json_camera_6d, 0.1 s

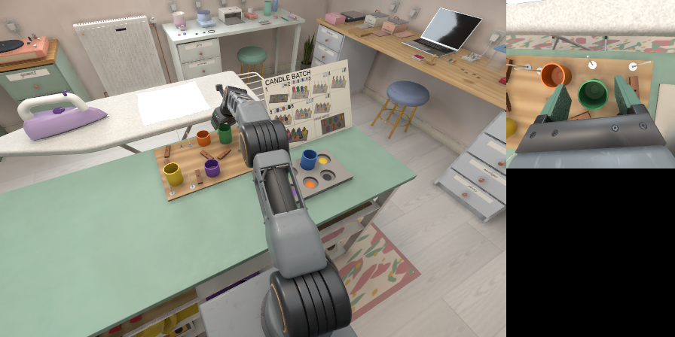R -126 -197 954, -34 24 91, 79 -46 41, 72. Base. Head -26 48. Camera 687, 0 -67 -74
{"arm": {"position": [-0.126, -0.197, 0.954], "rotation": [-0.518, -0.855, 0.029, 0.786, -0.462, 0.411], "gripper": 0.072}, "base": [0.000, 0.000, 0.000], "head": [-0.455, 0.838]}

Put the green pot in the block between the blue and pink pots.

{"arm": {"position": [-0.126, -0.189, 0.962], "rotation": [-0.518, -0.855, 0.029, 0.786, -0.462, 0.411], "gripper": 0.072}, "base": [0.000, 0.000, 0.000], "head": [-0.455, 0.838]}
